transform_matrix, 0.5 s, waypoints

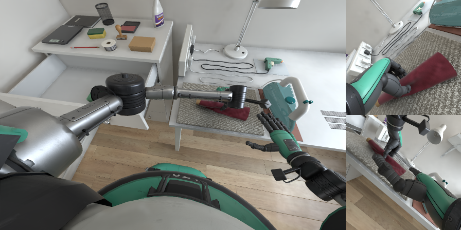R 343 -325 39, 37 8 -93, 91 19 38, 94, tips 118 39 41, 26 144 97, 4 153 102, -18 145 97, -40 123 85. L 493 -168 49, 4 0 -100, -99 12 -4, 24, tips 16 -21 125, 21 -60 126, 4 -59 126, -12 -58 122, -28 -61 109. Base. Camera 126 12 534, 48 10 -87, 17 -99 -2
right matrix: -0.202 0.906 0.372 0.343 0.979 0.188 0.076 -0.325 -0.001 0.379 -0.925 0.039; gripper: 0.094; thumb: 0.118 0.039 0.041; index: 0.026 0.144 0.097; middle: 0.004 0.153 0.102; ring: -0.018 0.145 0.097; little: -0.040 0.123 0.085
left matrix: -0.120 -0.992 0.041 0.493 -0.993 0.120 0.004 -0.168 -0.009 -0.040 -0.999 0.049; gripper: 0.024; thumb: 0.016 -0.021 0.125; index: 0.021 -0.060 0.126; middle: 0.004 -0.059 0.126; ring: -0.012 -0.058 0.122; little: -0.028 -0.061 0.109
base: 0.000 0.000 0.000

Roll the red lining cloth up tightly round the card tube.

right matrix: -0.202 0.906 0.372 0.343 0.979 0.188 0.076 -0.325 -0.001 0.379 -0.925 0.038; gripper: 0.095; index: 0.027 0.143 0.097
left matrix: -0.112 -0.993 0.037 0.507 -0.994 0.113 0.006 -0.166 -0.010 -0.037 -0.999 0.109; gripper: 0.010; thumb: 0.016 -0.037 0.122; index: 0.021 -0.052 0.124; middle: 0.004 -0.052 0.124; ring: -0.012 -0.058 0.121; little: -0.028 -0.053 0.109
base: 0.000 0.000 -0.001
